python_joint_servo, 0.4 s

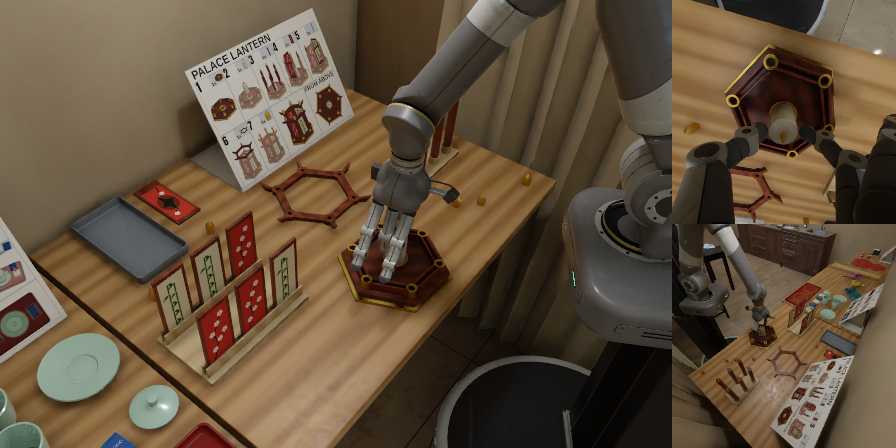R joints 5 22 -7 130 -3 33 -95, 458 -77 103, 1 0 -100, 33 94 0, 42, tips 0 -34 176, 30 125 157, 0 31 178, -30 121 160. Torso joints 756. Base. Camera 457 806 969, 10 -71 -69, -99 -16 2
arm.servo_j([0.089, 0.383, -0.115, 2.263, -0.048, 0.570, -1.659])
arm.gripper.move(0.042)
arm.move_thumb(0.000, -0.034, 0.176)
arm.move_index(0.030, 0.125, 0.157)
arm.move_middle(0.000, 0.031, 0.178)
arm.move_ring(-0.030, 0.121, 0.160)
torso.move(0.756)
base.move(0.000, 0.000, 0.000)

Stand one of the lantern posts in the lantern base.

arm.servo_j([0.092, 0.200, -0.164, 2.212, -0.164, 0.851, -1.645])
arm.gripper.move(0.027)
arm.move_thumb(0.000, -0.029, 0.175)
arm.move_index(0.030, 0.123, 0.158)
arm.move_middle(0.000, 0.024, 0.177)
arm.move_ring(-0.030, 0.123, 0.158)
